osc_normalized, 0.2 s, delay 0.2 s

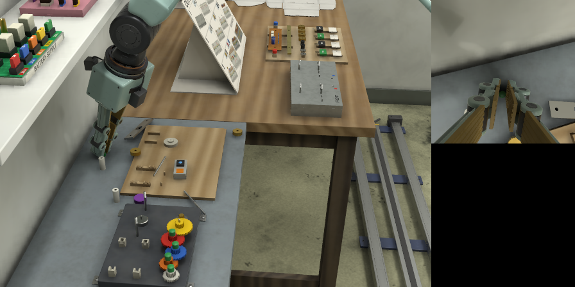R 931 -258 29, 35 -14 -93, -38 -92 0, 11. Base. Camera 542 870 759, 9 -84 -53, -99 -10 0

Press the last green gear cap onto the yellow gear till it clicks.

[-0.032, 0.015, 0.031, 0.000, 0.000, 0.000, 1.00, 0.000, 0.000, 0.000]
